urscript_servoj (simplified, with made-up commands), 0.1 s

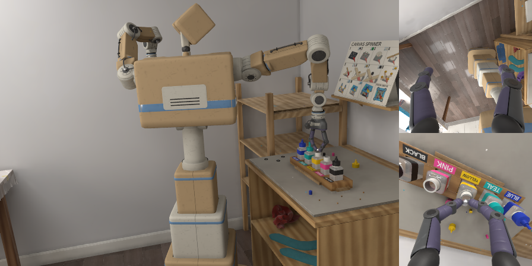R joints 44 115 -97 115 -38 -3 49, 75 -580 142, 0 0 -100, 77 64 0, 11, tips 0 -14 146, 0 13 146. L joints 138 13 -142 71 -72 55 -135, 454 280 450, 0 0 -100, 0 -100 0, 126, tips 0 75 146, 0 -74 147. Torso joints 627. Base. Camera -1634 -292 679, 96 15 -24, 14 -99 -8
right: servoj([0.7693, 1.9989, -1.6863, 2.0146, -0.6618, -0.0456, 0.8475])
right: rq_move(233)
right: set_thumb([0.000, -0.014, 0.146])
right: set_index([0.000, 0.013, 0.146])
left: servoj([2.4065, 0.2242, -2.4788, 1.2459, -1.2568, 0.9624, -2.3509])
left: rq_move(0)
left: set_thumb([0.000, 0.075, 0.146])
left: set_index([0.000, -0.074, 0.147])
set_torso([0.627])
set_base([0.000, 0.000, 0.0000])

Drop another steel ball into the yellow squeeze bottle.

right: servoj([0.7694, 1.9923, -1.6866, 2.0153, -0.6614, -0.0511, 0.8524])
right: rq_move(255)
right: set_thumb([0.000, -0.006, 0.142])
right: set_index([0.000, 0.000, 0.141])
set_base([0.000, 0.000, 0.0002])
